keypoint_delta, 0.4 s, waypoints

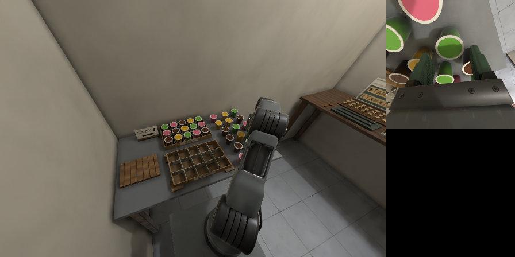R 389 581 596, 0 100 1, 100 0 -9, 64. Camera 662, 0 70 72, 100 0 0

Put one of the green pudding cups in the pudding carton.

R500526501508500500494501501
